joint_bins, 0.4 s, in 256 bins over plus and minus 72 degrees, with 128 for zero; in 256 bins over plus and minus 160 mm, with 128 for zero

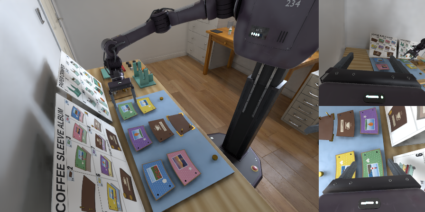R joints 64 55 -74 49 -72 26 -173, 552 -394 74, 14 53 -83, 96 -26 0, 94. L joints -29 6 51 131 -68 13 -140, 402 294 271, 86 -51 -7, -49 -86 14, 110. Torso joints 774. Base. Camera 803 205 571, -47 -60 -64, -77 64 -3

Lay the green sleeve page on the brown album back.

128 127 127 126 129 129 127 218 128 128 128 128 128 128 128 255 129 128 128 128
